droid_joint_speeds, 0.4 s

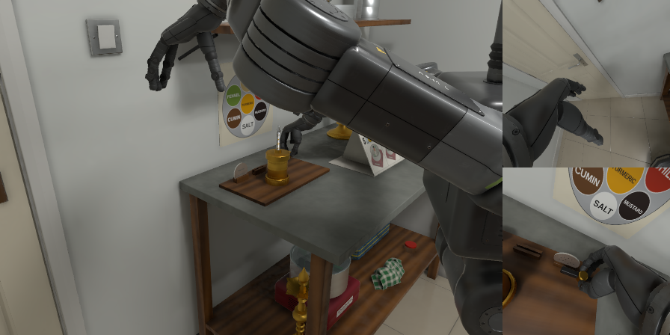R joints 111 91 -126 89 -112 38 -130, 436 -605 58, 10 14 -99, 81 -59 0, 15, tips 15 32 124, 24 63 125, 6 61 125, -10 40 58, -21 39 52. L joints 120 18 -83 80 -100 93 -119, 532 31 410, 0 0 -100, -100 0 0, 96, tips 15 12 123, 21 -106 124, 4 -106 125, -13 -107 122, -28 -104 102. Torso joints 291. Base. Camera 251 674 530, 23 -89 -38, -97 -25 0

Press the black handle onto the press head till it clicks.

[0.21, 0.09, 0.49, 0.39, -0.02, 0.77, 0.04, 1.00, 0.001, 0.014, -0.005, -0.002, -0.005, -0.003, 0.001, -0.007, -0.002, 0.000, 0.000, 0.000, -0.001, 0.002, -0.002, 0.00, 0.00, 0.00, 0.00, 0.00, 0.00, 0.00, 0.00, 0.000, 0.000, 0.000, 0.000, 0.000, 0.000, 0.000, 0.000, 0.000, 0.000, 0.000, 0.000, 0.000, 0.000, 0.000, 0.000, 0.000, 0.000, 0.000]
